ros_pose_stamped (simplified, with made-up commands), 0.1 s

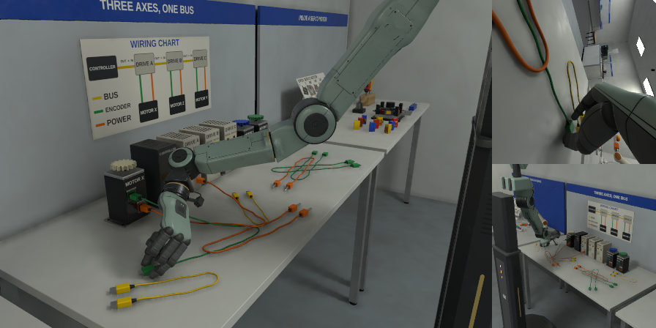R 547 429 17, 35 58 -73, -86 52 0, 18, tips 19 30 149, 20 82 150, 8 52 89, -13 48 80. Base. Camera 7 1008 521, 43 -84 -32, -89 -46 0
pose: {position: {x: 0.5473, y: 0.4294, z: 0.0172}, orientation: {x: -0.457, y: 0.810, z: 0.180, w: 0.320}}
gripper: {position: 0.0179}
thumb: {thumb_x: 0.0194, thumb_y: 0.0303, thumb_z: 0.1491}
index: {index_x: 0.0198, index_y: 0.0823, index_z: 0.1503}
middle: {middle_x: 0.0083, middle_y: 0.0521, middle_z: 0.0889}
ring: {ring_x: -0.0135, ring_y: 0.0481, ring_z: 0.0797}
base: {forward: 0.0000, left: 0.0000, turn_left: 0.000}

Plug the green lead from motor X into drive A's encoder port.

pose: {position: {x: 0.5474, y: 0.4292, z: 0.0169}, orientation: {x: -0.457, y: 0.811, z: 0.179, w: 0.320}}
gripper: {position: 0.0128}
thumb: {thumb_x: 0.0194, thumb_y: 0.0348, thumb_z: 0.1490}
index: {index_x: 0.0203, index_y: 0.0778, index_z: 0.1503}
middle: {middle_x: 0.0074, middle_y: 0.0524, middle_z: 0.0886}
ring: {ring_x: -0.0135, ring_y: 0.0481, ring_z: 0.0798}
